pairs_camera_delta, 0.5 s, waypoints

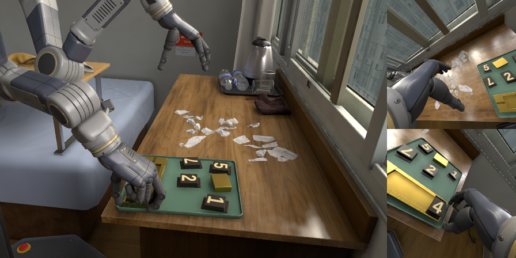R -120 150 643, -11 90 41, 99 12 -1, 52, tips 15 12 125, 24 79 125, 6 78 125, -10 41 65, -22 39 59. L -26 -165 813, -5 91 42, -99 3 -17, 96, tips 15 12 123, 21 -106 124, 4 -106 125, -13 -107 122, -28 -104 102. Camera 439, 5 -91 -41

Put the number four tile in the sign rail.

R: position x=-10 y=-20 z=+42 rotation rx=-0.2 ry=-0.8 rz=+1.7 grip=-3 thumb thumb_x=+0 thumb_y=+2 thumb_z=+0 index index_x=+0 index_y=+0 index_z=+0 middle middle_x=+0 middle_y=+0 middle_z=+0 ring ring_x=+0 ring_y=-1 ring_z=+0 little little_x=+0 little_y=+0 little_z=+0 | L: position x=+0 y=+0 z=+1 rotation rx=+0.0 ry=+0.0 rz=-0.1
